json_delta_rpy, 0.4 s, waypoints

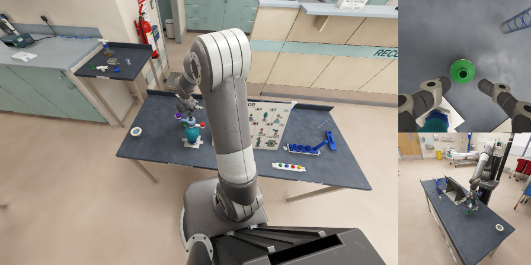R 612 103 110, 18 4 -98, 50 -87 5, 40, tips 0 -33 176, 30 124 157, 0 31 178, -30 122 159. Base. Camera 10 142 781, 55 -12 -82, -21 -98 0

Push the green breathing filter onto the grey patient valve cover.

{"arm": {"position": {"x": 1.6, "y": -0.1, "z": -29.4}, "rotation": {"roll": -0.5, "pitch": 0.1, "yaw": -0.5}, "thumb": {"thumb_x": 0.0, "thumb_y": 0.7, "thumb_z": -0.1}, "index": {"index_x": 0.0, "index_y": -0.8, "index_z": 0.7}, "middle": {"middle_x": 0.0, "middle_y": 0.1, "middle_z": -0.1}, "ring": {"ring_x": 0.0, "ring_y": 2.7, "ring_z": -2.6}}, "base": {"forward": -0.1, "left": 0.0, "turn_left": 0.0}}
